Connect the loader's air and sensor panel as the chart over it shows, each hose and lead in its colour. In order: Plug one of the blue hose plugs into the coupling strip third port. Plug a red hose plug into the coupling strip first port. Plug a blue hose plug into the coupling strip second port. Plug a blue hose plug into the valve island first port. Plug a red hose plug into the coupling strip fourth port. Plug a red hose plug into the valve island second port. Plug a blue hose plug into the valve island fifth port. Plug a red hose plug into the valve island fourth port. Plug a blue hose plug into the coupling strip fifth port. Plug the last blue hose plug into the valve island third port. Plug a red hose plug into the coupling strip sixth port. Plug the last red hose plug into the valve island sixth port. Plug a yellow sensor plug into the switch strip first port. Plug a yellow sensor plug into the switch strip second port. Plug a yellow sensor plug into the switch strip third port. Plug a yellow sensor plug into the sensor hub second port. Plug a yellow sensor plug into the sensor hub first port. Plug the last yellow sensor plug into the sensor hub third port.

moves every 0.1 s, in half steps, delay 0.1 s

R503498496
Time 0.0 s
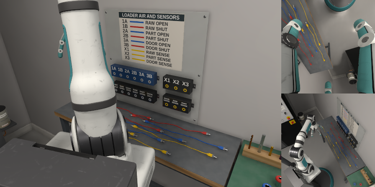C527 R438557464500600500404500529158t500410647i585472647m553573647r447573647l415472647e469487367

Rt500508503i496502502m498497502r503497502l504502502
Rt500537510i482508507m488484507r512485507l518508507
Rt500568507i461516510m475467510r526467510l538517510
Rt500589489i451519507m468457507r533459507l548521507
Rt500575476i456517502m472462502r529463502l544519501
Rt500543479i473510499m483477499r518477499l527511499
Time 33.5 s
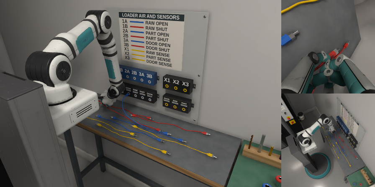C527 R428672561452570553556478579013t500495644i487504620m515522608r495510649l520507592e448529500

R501458496498536498500
R501460496496536499500
R501466494496536499500
R501470494498536498500
R501474496496536497500
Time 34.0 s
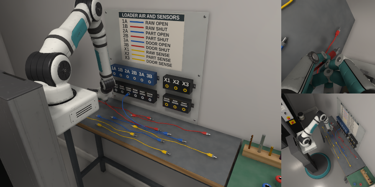C527 R429661561477573565582479553012t500495643i487504620m515522608r495510649l520507592e438517497

R501476496496536499500
R501476496498538500500
R501476496496538499500
R501476496496536499500
R502478498496536499500
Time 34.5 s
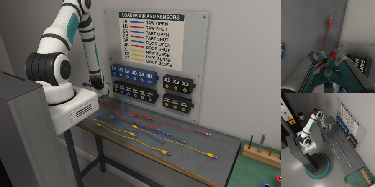C527 R430656560498575566595480526013t500494644i487504620m515522608r495510649l520507592e428509495

R504486501496536499500
R505490505496536499500
R509496507496538499500
R511500510498538500500
R511500510498536500500
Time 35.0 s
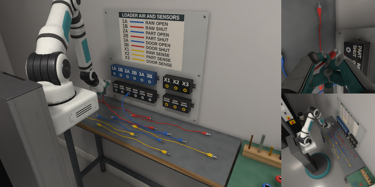C527 R432654562520577560598481493013t500494644i487504620m515522608r495510649l520507592e419508494

R512500512496534501500
R514506516498530502500
R519510523498522502500
R524514528498514500500
R526516532
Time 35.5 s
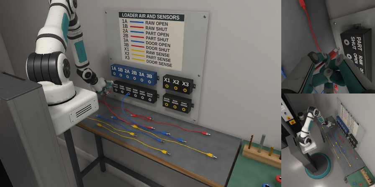C527 R436656568534579551593481468013t500495643i487504620m515522608r495510649l520507592e417512497

R521514523
R514506514
R505500505
R502498500502500500500
hold
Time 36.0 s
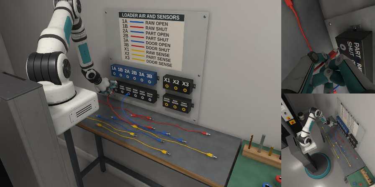C527 R440659573535579550592481466013t500495643i487504620m515522608r495510649l520507592e419516499

hold
R502498498507502495500
R504498501511504492500
R504498503509502495500
R504498503
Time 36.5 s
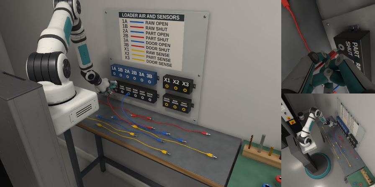C527 R441659573538575554591480464013t500494644i487504620m515522608r495510649l520507592e418518500

R504498501
R504496501
R504496503
hold
R502498500
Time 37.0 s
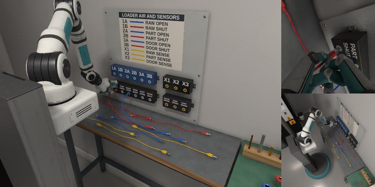C527 R442659575538575554591480464013t500495643i487504620m515522608r495510649l520507592e418518501

hold
R502498498
hold
hold
R507498507
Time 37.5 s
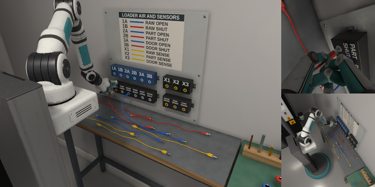C527 R442659575538575554591480464012t500495643i487504620m515522608r495510649l520507592e418518501

R514496514
R517494521
R519496521
R519496519502502498500t500507495
R518498517
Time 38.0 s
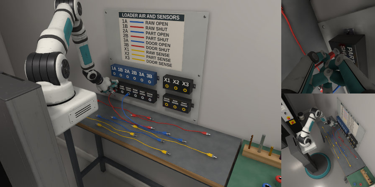C527 R443658577538575554591480464014t500493644i487504620m515522608r491508649l520507592e420519501

R516500516t500508494
Rt500510493
R509500507t500513491
R506500501t500516489
R504502499
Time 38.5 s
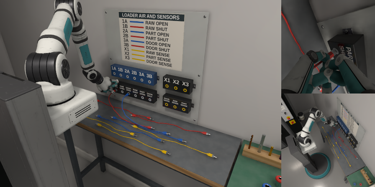C527 R443658577538575554591480464014t500495641i487504620m515522608r490508649l520507592e420519501

hold
Rt500496504
hold
hold
Rt500495504
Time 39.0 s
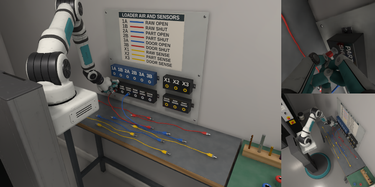C527 R444658577539575554591479463010t500501638i487504620m515522608r490504647l520507592e420519501

R500498498
Rt500495504
Rt500495505
hold
Rt500494505
hold
R499500496
R495500491
hold
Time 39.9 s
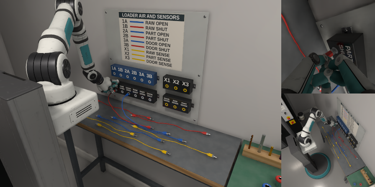C527 R444658577539574554591479463010t500500640i487504620m515522608r489503647l520507592e419518501

R497498493
hold
hold
Rt500497502r508497495
Rt500486504r501510501
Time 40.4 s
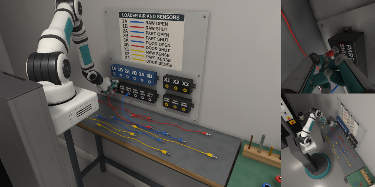C527 R444658576539574554591479463010t500500640i487504620m515522608r489503647l520507592e419518501

Rt500486504r501510501
Rt500486503r499510501
Rt500486502r497506500
Rt500494500r499502499
Rt500499500r500501499
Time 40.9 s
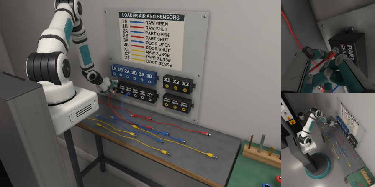C527 R443658576539574554591479463026t500481644i487504620m515522608r489514648l520507592e419518501

hold
Rt500501501
Rt500500501
hold
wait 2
R501504496509496493500
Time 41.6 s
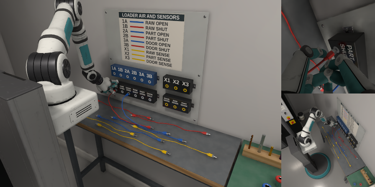C527 R443658577539574555591479463026t500482645i487504620m515522608r490515647l520507592e419518501

R499510496518494486500
R497508495514494490500
hold
hold
hold
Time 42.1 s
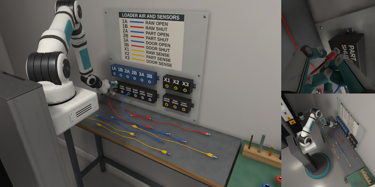C527 R443660576541567562591477465026t500482645i487504620m515522608r490515647l520507592e418522502

hold
Rt500509501r505493499
Rt500511501
Rr505493499
Rt500505499r505493498
Rt500511494r504493498
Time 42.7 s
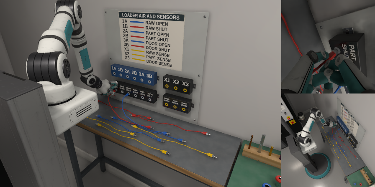C527 R443660576541567562591477465017t500490647i487504620m515522608r493510648l520507592e418522502

Rt500515490r505492498
Rt500515490r506490496
Rt500514490r507487493
Rt500512491
Rt500511492
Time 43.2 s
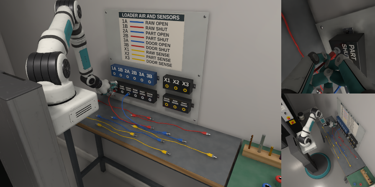C527 R443660576541567562591477465015t500494644i487504620m515522608r492511650l520507592e418522502

hold
hold
R507494507
R512490514
R517490521
R521494525t500503497
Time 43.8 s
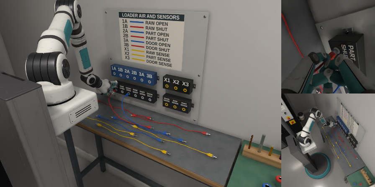C527 R443659577541568561591477465015t500494644i487504620m515522608r491511650l520507592e418521502

R519496523t500501498
R515496518t500501498
R515498518t500504496
R514498516t500509494
R507498509t500514491
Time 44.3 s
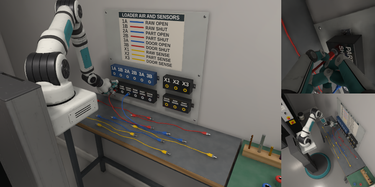C527 R444659578541568561591477466016t500491643i487504620m515522608r491508649l520507592e419522502

R502496500
R502496498
Rt500507498
Rt500512494
R504498501t500516490
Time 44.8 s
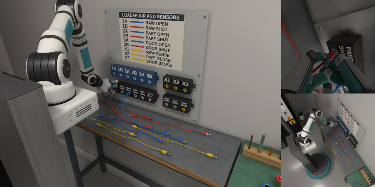C527 R444659577541567562591477465015t500493644i487504620m515522608r491509650l520507592e419521502

Rt500504496r499505500
Rt500486503r499509501
Rr500510500
Rt500486503r500510500
Rt500494500r500499498
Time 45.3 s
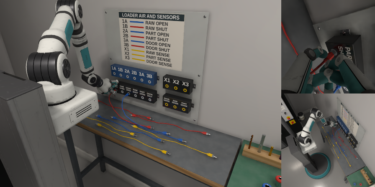C527 R444659578541567562591477465029t500481647i487504620m515522608r491519650l520507592e419522502

Rt500504497r501493497
Rt500509495r501492497
Rt500509495
Rt500507496
Rt500504497
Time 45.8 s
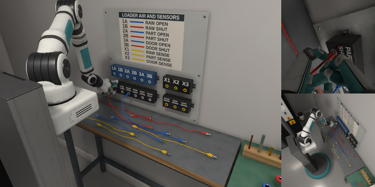C527 R444659578541567562591477465020t500489641i487504620m515522608r491513647l520507592e419522502

hold
Rt500501498
Rt500501499
R501496496
R497490493
R494482489
R491472478500494500500
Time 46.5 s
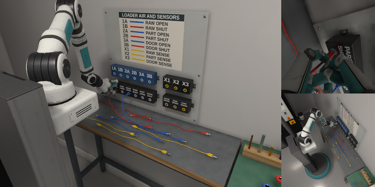C527 R443657577541567562591477465018t500491638i487504620m515522608r491512646l520507592e418520501

R490468472500488500500
R493474467500478500500
R495482465500472500500
R495488463500468502500
R493492463500464502500
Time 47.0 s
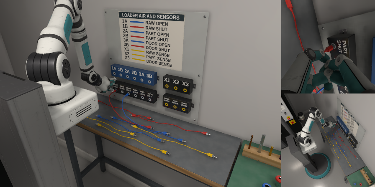C527 R440651569527567569596477485017t500492638i487504620m515522608r491512646l520507592e423511497

R494500461500462500500
R493508463500464500500t500499501
R493516463500464502500
R493522463500462502500
R495524463500462500500
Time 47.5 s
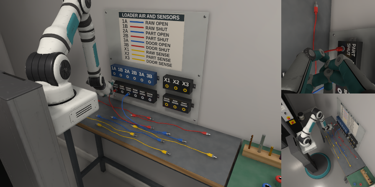C527 R438655559501568574595477520018t500491639i487504620m515522608r491512646l520507592e434512496

R495526463500464500500t500500501
R493524463500464502500
R493524463500464502500t500499501
R495524463500464500500t500499501
R493526463500462500500t500499501
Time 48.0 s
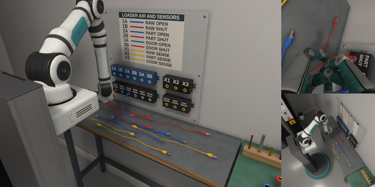C527 R435662549476568569583477551018t500490641i487504620m515522608r491512646l520507592e447518496

R493526465500462500500t500499501
R493528465500464502500t500499501
R493532465500464502500t500499502
R493536465500464500500t500498502
R495536467500466500500t500498502
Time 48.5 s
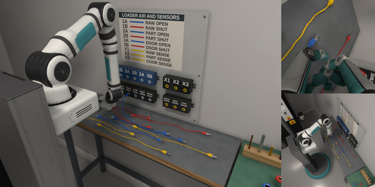C527 R432672539452568555558477578020t500488643i487504620m515522608r491512646l520507592e457527495

R496534469500470500500t500498502
R495526477498478500500
R496516485498486500500
R499506492500492500500
hold
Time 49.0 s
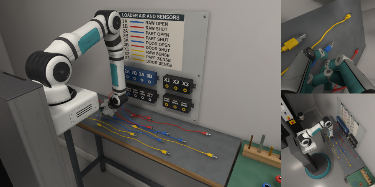C527 R431678534444568547545478586021t500486645i487504620m515522608r491512646l520507592e461534496

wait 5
R500498498
hold
hold
R493510507500496500500
R486522516500490500500
R483528518500490500500
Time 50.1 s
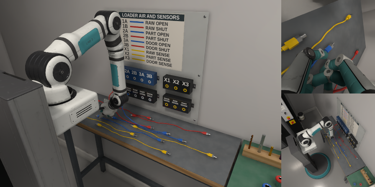C527 R429680537442568545542478588021t500486645i487504620m515522608r491512646l520507592e460536497

R486528516500492500500
R489520508
R492508503
R496502501
hold
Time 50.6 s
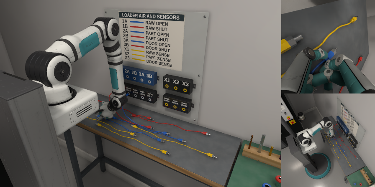C527 R426685539441568542538478590021t500486645i487504620m515522608r491512646l520507592e458541500

R500498498t500500499r500499501
Rt500503496
Rt500511497r504493499
Rr504493499
Rt500516493r504493499
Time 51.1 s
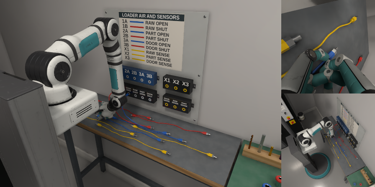C527 R426685540441568543539478590016t500492644i487504620m515522608r494510648l520507592e458541500

Rt500519488r504491498
Rr504488495
Rt500512491r504484492
Rt500507494
Rt500502497
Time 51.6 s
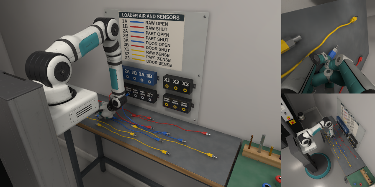C527 R426685540441568543539478590013t500498642i487504620m515522608r496514650l520507592e458541500

Rt500499499
hold
hold
Rt500495501r498502500
Rt500486503r494506501
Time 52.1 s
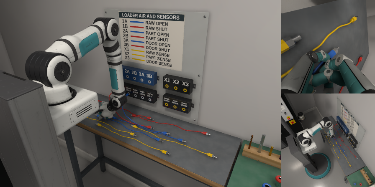C527 R426685540441568543539478590015t500491644i487504620m515522608r495510648l520507592e458541500

Rt500486503
Rt500491501r494506501
Rt500504497r494505500
Rt500510494r495503500
Rt500509495r496501500
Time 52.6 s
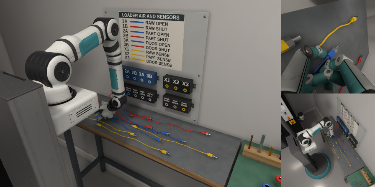C527 R426685540441568543539478590023t500486643i487504620m515522608r491515647l520507592e458541500

Rt500502501r498498501
Rt500497504r500494501
Rt500496504r502491499
Rr501491499
Rr501493499
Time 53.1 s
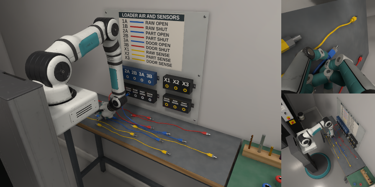C527 R426685540441568543539478590019t500486645i487504620m515522608r493508647l520507592e458541500

Rt500499501r500499501
R500496498r498505502
R500490498r498510502
R505486495r498509501
R510486489r498504500
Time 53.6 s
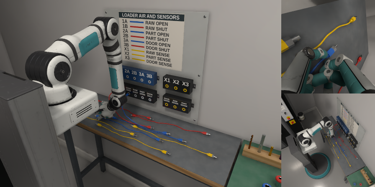C527 R427684539441568543539478590023t500484646i487504620m515522608r493513648l520507592e458540499

R510488489t500501500r498500499
hold
Rt500501499
hold
hold
Rr501498499
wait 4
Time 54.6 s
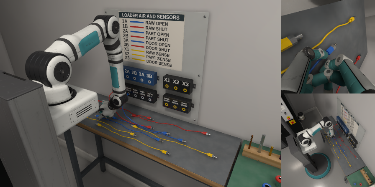C527 R428682538441568542539478590021t500486645i487504620m515522608r492512646l520507592e459539499

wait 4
R494500501502494500500
R487504504502490500500
R487510506500492500500
R489512504
R492508501500498500500
